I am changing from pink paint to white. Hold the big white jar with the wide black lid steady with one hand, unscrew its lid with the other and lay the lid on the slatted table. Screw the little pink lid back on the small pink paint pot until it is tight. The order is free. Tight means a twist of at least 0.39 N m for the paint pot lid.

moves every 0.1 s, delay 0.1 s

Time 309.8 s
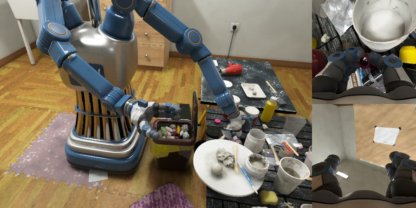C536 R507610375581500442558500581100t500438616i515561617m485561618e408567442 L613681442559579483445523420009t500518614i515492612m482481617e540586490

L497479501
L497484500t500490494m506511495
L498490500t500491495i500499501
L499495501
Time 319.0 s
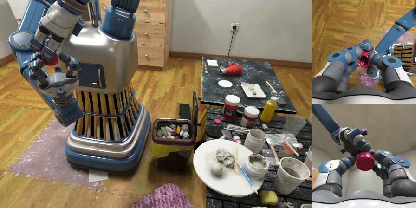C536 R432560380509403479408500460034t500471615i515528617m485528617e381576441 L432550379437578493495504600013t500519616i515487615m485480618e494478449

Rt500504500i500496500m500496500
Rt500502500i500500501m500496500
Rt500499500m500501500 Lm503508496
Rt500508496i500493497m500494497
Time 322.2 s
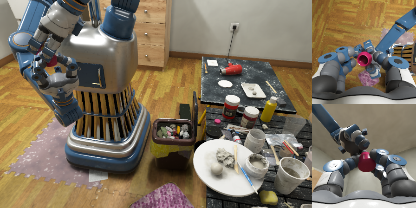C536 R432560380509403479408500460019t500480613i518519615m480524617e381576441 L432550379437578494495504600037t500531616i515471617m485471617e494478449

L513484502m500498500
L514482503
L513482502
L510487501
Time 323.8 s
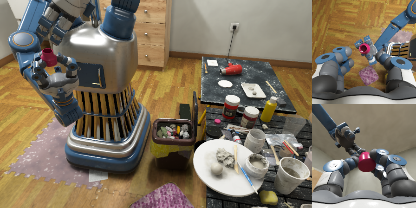C536 R432560380509403479408500460019t500480613i518519615m480524617e381576441 L441539380437578493495505600046t500535616i515467618m485467617e496475455

hold
hold
hold
hold
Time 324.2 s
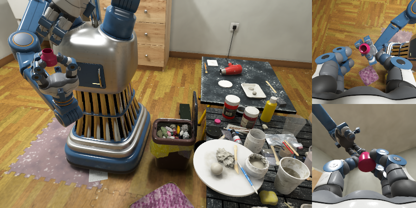C536 R432560380509403479408500460019t500480613i518519615m480524617e381576441 L441539380437578493495505600046t500535616i515467618m485467617e496475455

L502501500
L507505499501499499500
L513511497502498498500
L520517495502497497500e508507495
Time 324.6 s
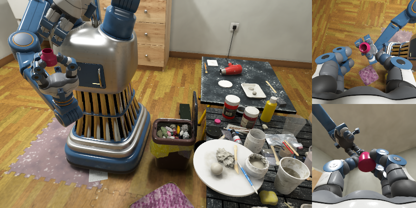C536 R432560380509403479408500460019t500480613i518519615m480524617e381576441 L442540380438578493494504600046t500535616i515467618m485467617e496475454

L528523494502496495500e513510494
L536529495503495494500e515512493
L542535496504494494500e516514493
L549539497505493493500e519517493
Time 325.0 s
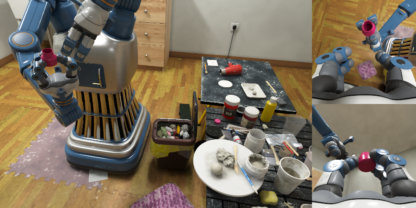C536 R432560380509403479408500460019t500480613i518519615m480524617e381576441 L454550377444582493489501599046t500535616i515467618m485467617e501479452

L555544500505492493500e523520495
L561547504505492492500e527522497
L566549510506491492500e530524500
L569550515506491492500e532525504
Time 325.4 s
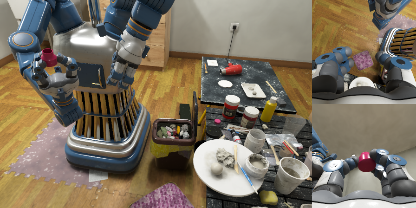C536 R432560380509403479408500460019t500480613i518519615m480524617e381576441 L478570377454588493477495597046t500535616i515467618m485467617e511488449

L572552521506490492500e534527508
L573551527506489492500e535528514
L574551534505489493500e536529520
L573549541505489493500e535530525
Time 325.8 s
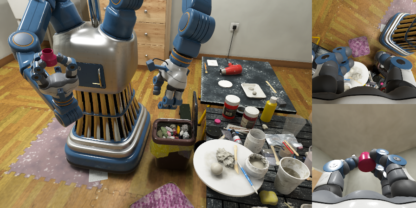C536 R432560380509403479408500460019t500480613i518519615m480524617e381576441 L509592385465594496462490592046t500535616i515467618m485467617e526500453

L571547547505489493500e533529530
L567545552504489493500e531528535
L563541556503489493500e528526540
L559538559503488494500e524525544
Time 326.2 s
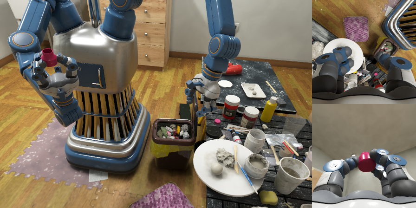C536 R432560380509403479408500460019t500480613i518519615m480524617e381576441 L541614405476597497446488583046t500535616i515467618m485467617e541513466

L554534561503488494500e520524545
L549530562503489493500e515520545
L543526562502489494500e511519545
L537523560502490494500e507516543
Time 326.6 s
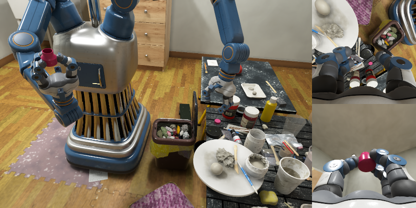C536 R432560380509403479408500460019t500480613i518519615m480524617e381576441 L565629431485599498431491572046t500535616i515467618m485467617e551524485

L532519557502491494500e504515542
L527515552501491495500e501512539
L522513547501492495500e499510534
L518510541501493495500e498507528
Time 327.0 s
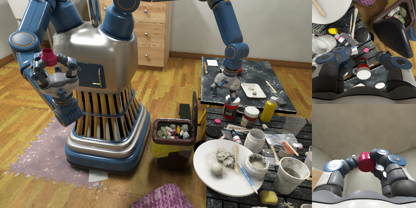C536 R432560380509403479408500460019t500480613i518519615m480524617e381576441 L580638456493600499420496560046t500535616i515467618m485467617e553531504

L514507534501495497500e497505523
L510505526501496498500e497505518
L506504517501497498500e498503511
L503501509e499501506
